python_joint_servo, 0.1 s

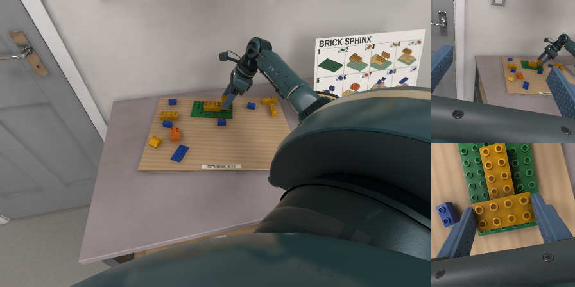R joints 35 53 -7 62 -109 88 -59, 521 -522 61, 34 30 -89, 67 -74 0, 62. L joints 31 40 42 142 -75 88 7, 310 242 435, 65 -76 -7, -76 -65 -5, 110. Torso joints 365. Base. Head -44 47. Camera 87 -55 493, 50 -47 -73, -69 -72 0
right.servo_j([0.617, 0.929, -0.125, 1.077, -1.908, 1.532, -1.033])
right.gripper.move(0.062)
left.servo_j([0.536, 0.700, 0.742, 2.474, -1.312, 1.532, 0.115])
left.gripper.move(0.110)
torso.move(0.365)
base.move(0.000, 0.000, 0.000)
head.move(-0.762, 0.813)

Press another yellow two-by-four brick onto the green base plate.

right.servo_j([0.605, 0.922, -0.128, 1.063, -1.909, 1.512, -1.047])
right.gripper.move(0.053)
head.move(-0.761, 0.812)
